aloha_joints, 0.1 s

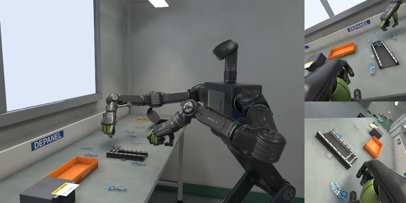R joints 77 33 -68 54 103 -74 -57, 614 -204 61, 0 0 -100, 31 95 0, 22, tips 17 21 107, 17 72 108, 6 43 74, -10 40 67, -21 39 59. L joints 56 59 -51 127 60 -68 51, 449 154 111, 2 -27 -96, -96 26 -9, 21, tips 17 -22 106, 17 -71 107, 6 -44 74, -10 -40 66, -22 -39 60. Torso joints 383. Base. Camera 749 1094 444, -27 -95 -14, -96 27 1
[0.976, 1.032, -0.887, 2.223, 1.049, -1.181, 0.896, 0.21, 0.017, -0.022, 0.106, 0.017, -0.071, 0.107, 0.006, -0.044, 0.074, -0.010, -0.040, 0.066, -0.022, -0.039, 0.060, 1.341, 0.583, -1.179, 0.942, 1.794, -1.297, -1.001, 0.22, 0.017, 0.021, 0.107, 0.017, 0.072, 0.108, 0.006, 0.043, 0.074, -0.010, 0.040, 0.067, -0.021, 0.039, 0.059, 0.383, 0.000, 0.000, 0.000]

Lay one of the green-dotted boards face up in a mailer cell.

[0.976, 1.031, -0.887, 2.223, 1.048, -1.182, 0.896, 0.21, 0.017, -0.022, 0.106, 0.017, -0.072, 0.107, 0.006, -0.044, 0.075, -0.010, -0.040, 0.066, -0.021, -0.039, 0.060, 1.315, 0.583, -1.175, 0.932, 1.791, -1.281, -1.024, 0.23, 0.016, 0.021, 0.106, 0.017, 0.072, 0.108, 0.006, 0.043, 0.074, -0.010, 0.040, 0.067, -0.021, 0.039, 0.059, 0.383, 0.000, 0.000, 0.000]
